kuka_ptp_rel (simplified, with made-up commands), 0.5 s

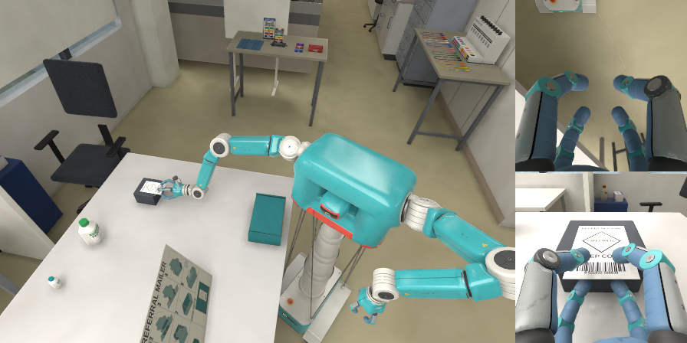R joints 53 75 -119 71 -2 -64 -65, 408 -796 956, 49 -86 -17, -67 -25 -70, 36, tips 0 -24 123, 24 0 123, 0 25 123, -25 0 123. L joints 118 72 -126 130 102 -54 22, 343 271 1082, -1 -1 -100, -71 71 0, 39, tips 0 26 123, 26 0 123, 0 -26 123, -26 0 123. Torso joints 567. Base. Camera 858 201 2097, -55 -44 -71, -64 76 2

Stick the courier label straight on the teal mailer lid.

R: GRIP(21.4)
R: SET_thumb({thumb_x 0.0, thumb_y 9.2, thumb_z 0.0})
R: SET_index({index_x -8.1, index_y 0.0, index_z 0.1})
R: SET_middle({middle_x 0.0, middle_y -6.5, middle_z 0.1})
R: SET_ring({ring_x 6.0, ring_y 0.0, ring_z 0.2})
L: GRIP(39.5)
